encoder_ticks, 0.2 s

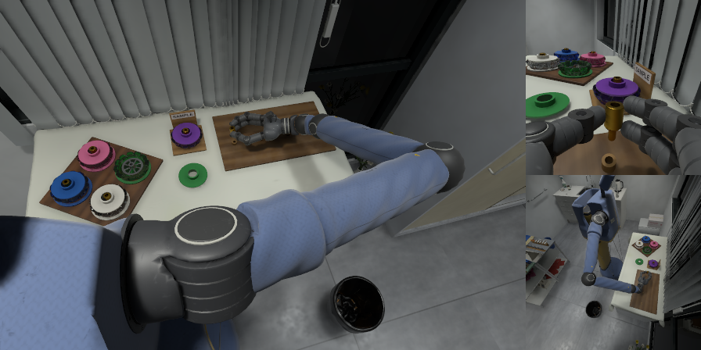R joints 57 72 -92 94 -7 52 140, 692 -343 993, 16 96 -21, 99 -17 -1, 17, tips 0 -19 177, 15 20 178, -15 20 178. Torso joints 859. Base. Camera -48 -267 1908, 50 -14 -86, -16 -99 7
2699,2862,1000,3118,1968,2645,3644,17,0,-19,177,15,20,178,-15,20,178,859,0,0,2048

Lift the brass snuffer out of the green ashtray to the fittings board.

2699,2862,1000,3118,1968,2645,3645,2,0,-13,174,15,15,177,-15,15,177,859,0,0,2048
